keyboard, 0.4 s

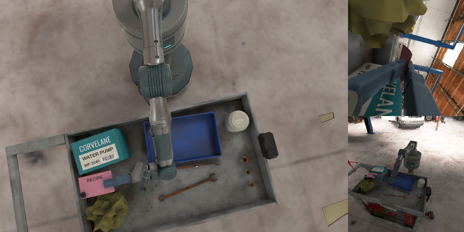R -269 927 -164, -97 -4 -24, 3 -100 6, 2. Camera 1953, 0 99 12, 100 0 0

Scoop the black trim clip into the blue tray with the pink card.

> d75 r14 w20 q1 j1 x2
